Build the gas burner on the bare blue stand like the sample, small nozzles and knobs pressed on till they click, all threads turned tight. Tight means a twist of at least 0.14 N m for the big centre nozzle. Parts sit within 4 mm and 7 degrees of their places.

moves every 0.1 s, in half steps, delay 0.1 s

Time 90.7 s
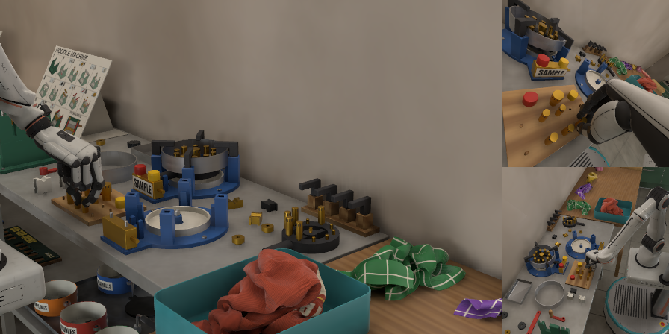C518 R391663697505600499598495479004t521553676i534579678m509578677r486557586l470557577e351532621

hold
R500490497r500501496l500501497
R500466497t501512496l500501497
R503440498r499501497
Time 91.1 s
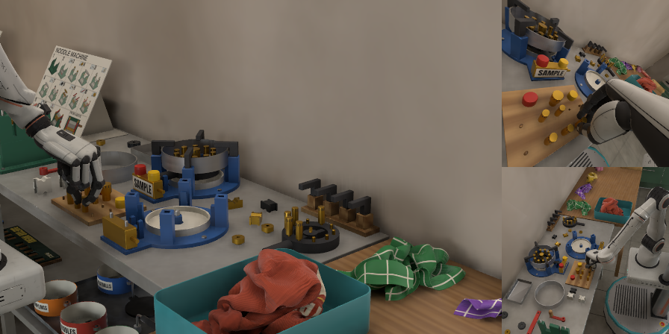C518 R391660697505600499598495479004t521553676i534580678m509579677r486558581l469559574e351532619

R511420495500498500500t501513496i498492497r499502498
R532420490500494500500t502515496i498491497m500494497
R565440481500488500500t502516495i498490497m500493497r500502499
R592464474500482500500
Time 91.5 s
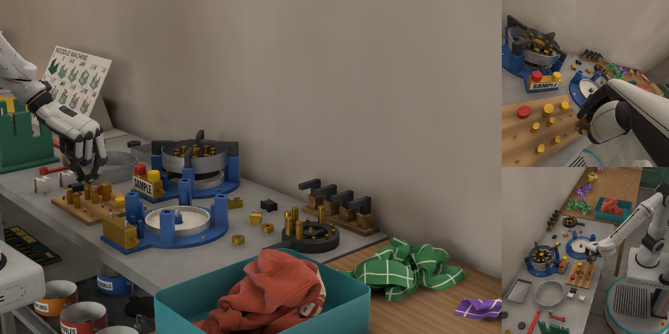C518 R398644695505600499599495484004t521553676i534580678m509579677r486560580l469559573e350530606

R603478472499480498500
R606482470500480497500i498490496
R604490471502480496500
R606494470501480494500
